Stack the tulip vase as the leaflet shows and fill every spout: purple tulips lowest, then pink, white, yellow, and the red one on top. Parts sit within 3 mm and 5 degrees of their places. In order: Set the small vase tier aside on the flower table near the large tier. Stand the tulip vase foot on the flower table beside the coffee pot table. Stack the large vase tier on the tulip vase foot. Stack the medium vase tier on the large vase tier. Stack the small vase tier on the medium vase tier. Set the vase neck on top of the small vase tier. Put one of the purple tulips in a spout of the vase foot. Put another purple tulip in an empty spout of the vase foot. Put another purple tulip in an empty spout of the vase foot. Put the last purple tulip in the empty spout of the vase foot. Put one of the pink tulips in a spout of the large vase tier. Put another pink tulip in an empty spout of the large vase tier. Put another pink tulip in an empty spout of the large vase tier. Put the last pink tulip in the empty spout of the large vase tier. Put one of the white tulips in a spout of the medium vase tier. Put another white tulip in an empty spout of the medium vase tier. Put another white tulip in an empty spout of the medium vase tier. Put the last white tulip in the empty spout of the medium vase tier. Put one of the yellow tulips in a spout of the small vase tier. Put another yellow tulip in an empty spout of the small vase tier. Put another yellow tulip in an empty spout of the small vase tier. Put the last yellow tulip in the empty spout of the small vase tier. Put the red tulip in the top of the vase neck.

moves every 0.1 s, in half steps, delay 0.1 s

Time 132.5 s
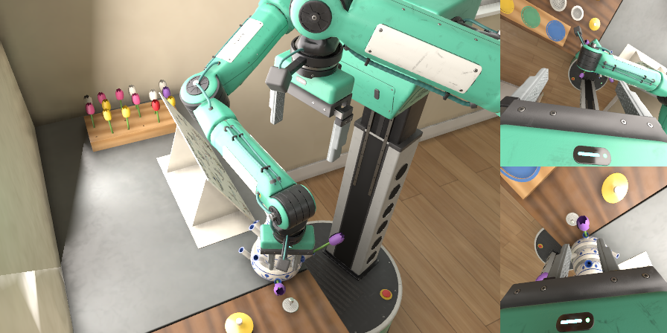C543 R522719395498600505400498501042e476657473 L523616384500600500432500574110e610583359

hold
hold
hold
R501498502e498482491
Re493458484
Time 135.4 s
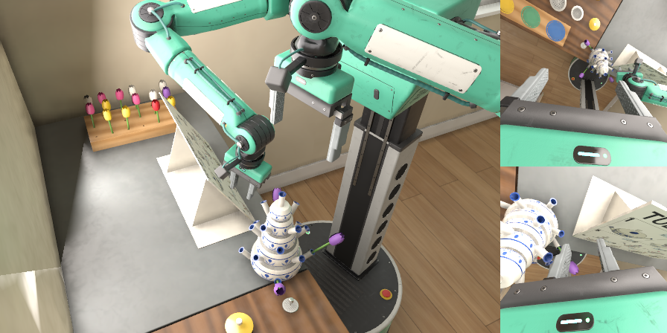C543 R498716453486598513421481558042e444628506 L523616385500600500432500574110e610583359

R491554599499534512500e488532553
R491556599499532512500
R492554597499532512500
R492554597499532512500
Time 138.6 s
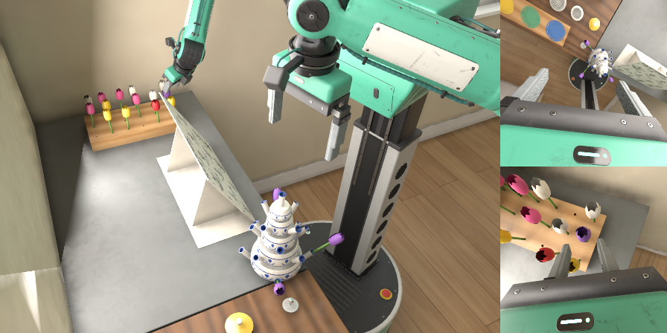C543 R432728590457584533561500579042e481610626 L522616385500600500432500574110e609583359

hold
hold
hold
R505498497
R505498495
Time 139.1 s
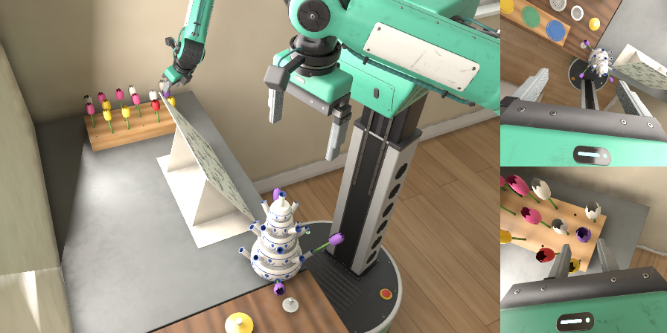C543 R432728590457584533561500579042e481610626 L522616385500600500432500574110e609583359

hold
hold
hold
R493508511497500497500
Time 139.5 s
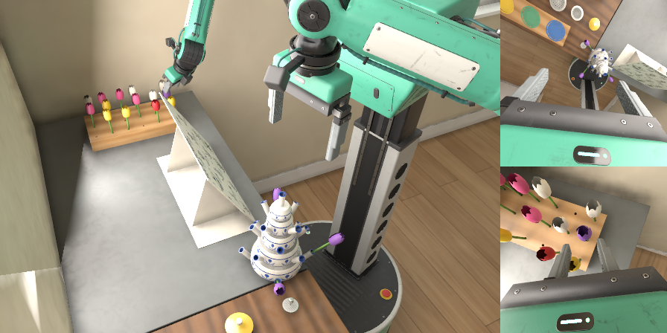C543 R432728589457584533561500579042e480611626 L522616385500600500432500574110e609583359

R485520519496500493497
R482530523
R481536520499500498496
R482534516499500498500
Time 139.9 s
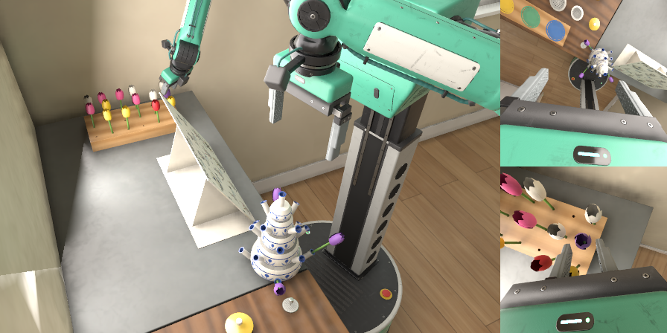C543 R429734593460586531561499579037e479611625 L522616385500600500432500574110e609583359

R487530511499500498497
R491524510500500500500
R492520508500500502497
R495510505
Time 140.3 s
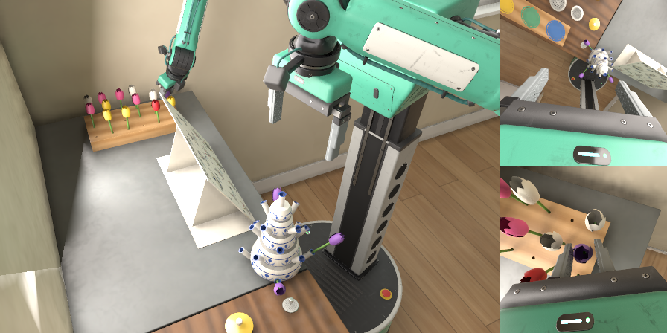C543 R426740596461587531561499579031e475614623 L522616385500600500432500574110e609583359

R500502502500500500497
hold
R504496501500500500497
hold
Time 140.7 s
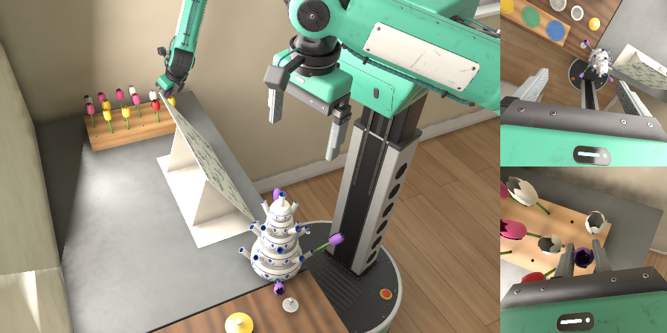C543 R425741596461587531561499579028e474615622 L522616385500600500432500574110e609583359

hold
R502498499
R502494499
R502480500
R500462500500500500497
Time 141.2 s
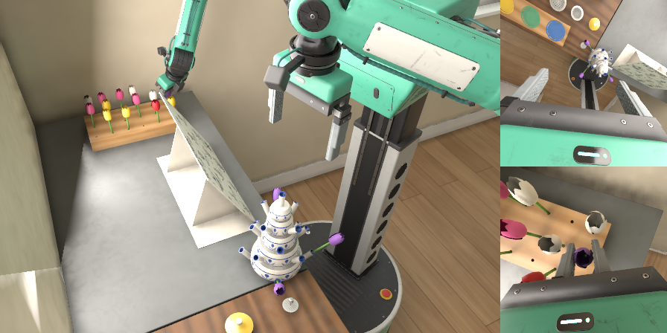C543 R425741596461587531561499579026e475615622 L522616385500600500432500574110e609583359

R500444502500500500496
R500430500500500500509
R501418496500500500497e544470525
R502410490500502498500e547472525
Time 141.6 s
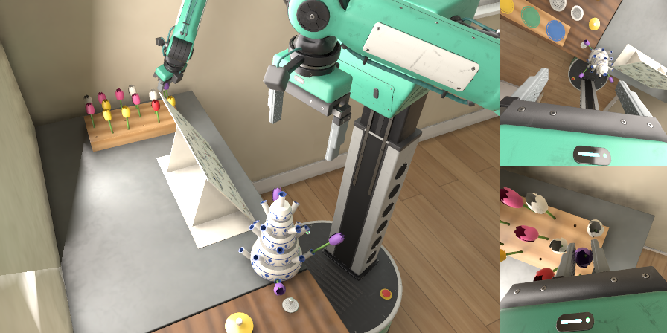C543 R424731596461587531561499579025e481609626 L522616385500600500432500574110e609583359

R503404478501504496500
R506400466502504492496
R509402451502504492509
R514408442500504490500
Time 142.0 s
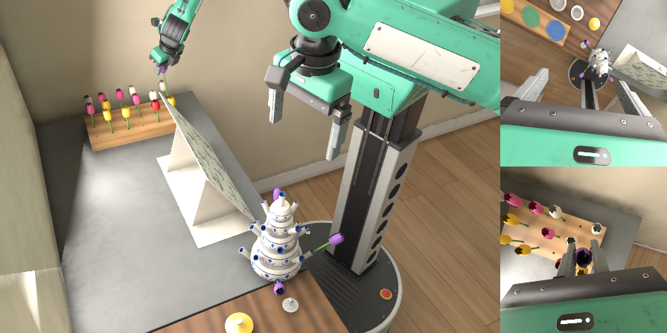C543 R425711592465588532563497578023e490603631 L522616385500600500432500574110e609583359

R516418432500506490497
R518426424502506490509
R518434416502506490500
R519440410503506488500
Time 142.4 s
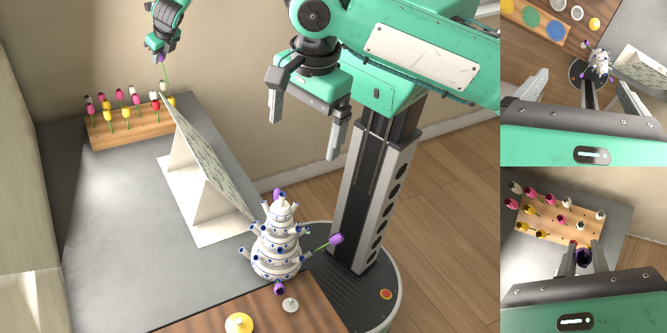C543 R428693578472590534565492576023e489604630 L522616385500600500432500574110e609583359

R520446406503508488500
R518450404503508488500
R516454403503506488500
R517458401503506488500
